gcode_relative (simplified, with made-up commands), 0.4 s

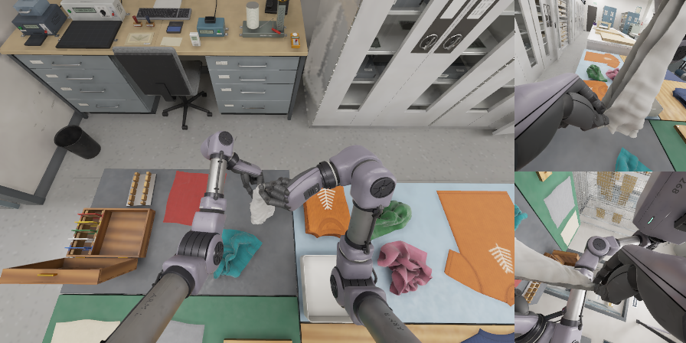R 391 -29 1291, 40 84 -37, -89 44 5, 0, tips 14 43 122, 21 54 125, 5 52 124, -12 43 56, -28 40 51. L 443 -4 1080, -69 -15 -70, -21 98 0, 0, tips 15 -37 126, 21 -52 126, 5 -51 127, -11 -40 66, -27 -38 59. Base. Camera 220 -2 1772, 41 -1 -91, -3 -100 0

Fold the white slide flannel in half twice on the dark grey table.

T2 M100 (thumb) 2.7 -21.9 -9.8
T2 M100 (index) -0.1 11.4 -4.4
T2 M100 (middle) 0.0 9.5 -6.2
T2 M100 (ring) 0.0 0.0 -3.1
T2 M100 (little) 0.0 0.0 -3.1
